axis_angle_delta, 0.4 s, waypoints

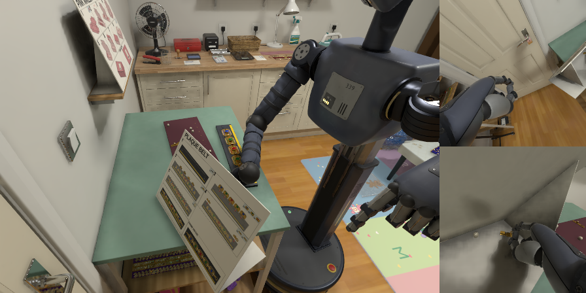R 575 -22 21, 38 17 -91, 68 -72 15, 0, tips 33 78 94, 29 110 121, 5 41 64, -9 37 59, -22 37 54. L 398 385 413, 0 0 -100, -100 0 0, 0, tips 33 -78 94, 28 -110 122, 5 -40 64, -10 -38 59, -22 -37 55. Base. Camera 729 474 718, -31 -72 -62, -93 37 3

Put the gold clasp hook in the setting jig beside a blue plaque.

right position: 0.7 -0.3 -1.5; rotation: 0.49 -0.87 0.02 0.1; thumb: 0.0 0.0 0.0; index: 0.0 0.0 0.0; middle: 0.0 0.0 0.1; ring: 0.0 0.0 0.0; little: 0.0 0.0 0.1
left position: 0.0 0.0 0.0; thumb: 0.0 0.0 0.0; index: 0.0 0.1 0.0; middle: 0.0 0.0 0.1; ring: 0.0 0.0 0.0; little: 0.0 0.0 0.1
base: 0.1 0.0 0.0
